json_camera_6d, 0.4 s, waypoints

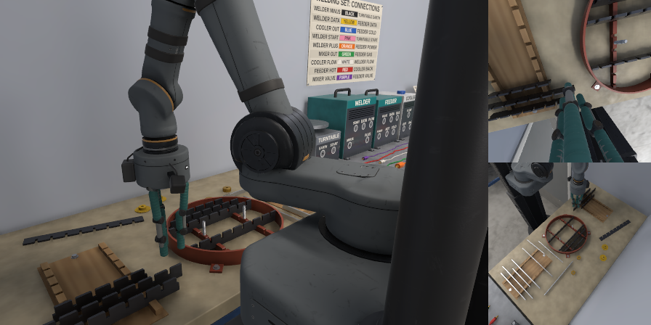R -152 165 667, 1 95 30, 31 -29 90, 29. Base. Camera 440, -1 -95 -30
{"arm": {"position": [-0.152, 0.165, 0.667], "rotation": [-0.950, -0.085, 0.300, 0.311, -0.292, 0.904], "gripper": 0.029}, "base": [0.000, 0.000, 0.000]}

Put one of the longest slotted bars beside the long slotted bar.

{"arm": {"position": [-0.238, 0.208, 0.575], "rotation": [-0.951, -0.087, 0.298, 0.310, -0.286, 0.907], "gripper": 0.029}, "base": [0.000, 0.000, 0.000]}
